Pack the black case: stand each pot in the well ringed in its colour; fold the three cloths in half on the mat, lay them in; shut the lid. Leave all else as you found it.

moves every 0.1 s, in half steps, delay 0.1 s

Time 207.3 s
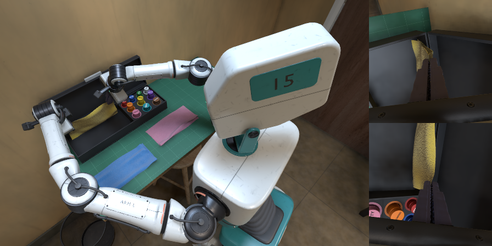C552 R411688424456585530443448563002e515635413 L375687391474585546443448563002e434640298

R519526481490500491500 L518526479491500492500
R524530477490500491500 L523532475489500491500
R526536472490500491500 L524534473489500491500
R526538470488500489500 L528538469488500489500
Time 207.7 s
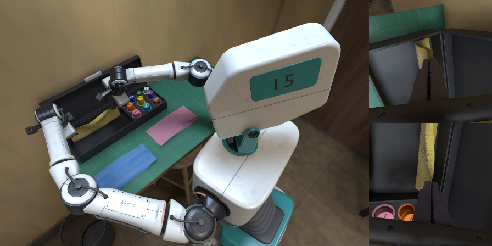C552 R415693419462589524440456567002e515637414 L379694387479589541440456567002e434640297

R528540469485500488500 L527540468487500487500
R528542471487500487500 L528542469487500487500
R526542472487500487500 L526540472487500487500
R523538473487500487500 L523538475487500487500
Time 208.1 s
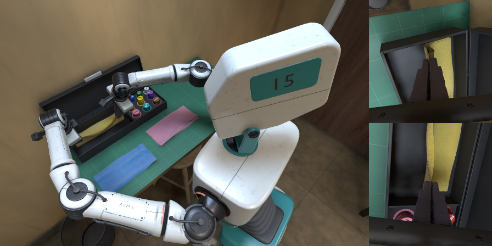C552 R420701414468593517437466570002e515640416 L384701381486593533437466570002e433642295

R522536478488500489500 L520536478488500489500
R517530482489500491500 L518532483489500491500
R513522487491500492500 L514524487491500492500
R508516491 L508516491494500496500
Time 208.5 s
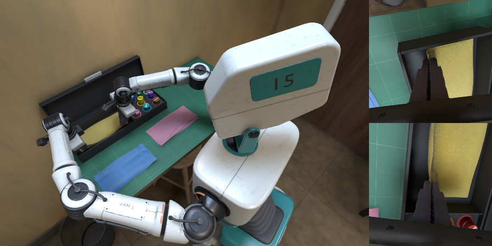C552 R425710408477597507435479573002e515644417 L389710375495597524434479572002e433644296

R504512494497500497500 L504510494497500497500
hold
L500502500
hold
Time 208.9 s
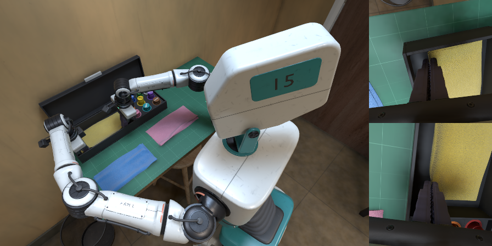C552 R426713407479598504434483573002e514646416 L390712374497598521434482573002e433645297

hold
R500500500500500500514 L500500500500500500514
hold
hold
hold
